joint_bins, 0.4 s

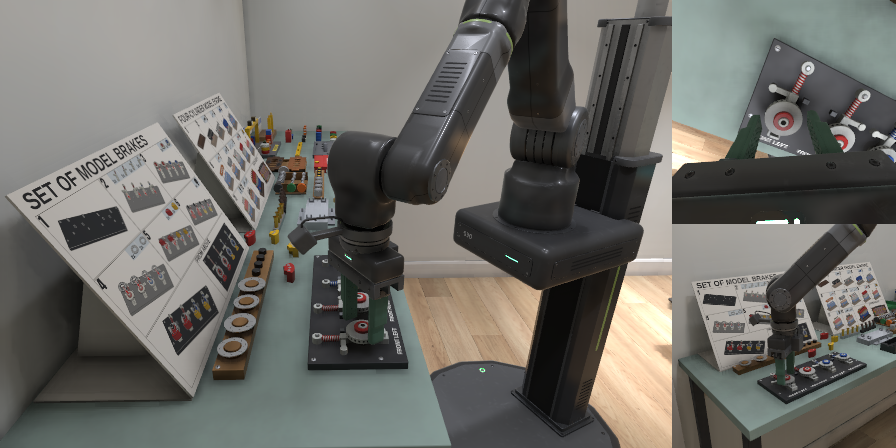R joints -25 50 83 0 48 20, 569 163 44, 0 0 -100, 9 -100 0, 53. Torso joints 472. Base. Camera 825 612 405, -40 -83 -38, -90 43 0

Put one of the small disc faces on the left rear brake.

141 132 91 128 162 148 124 128 128 128 128
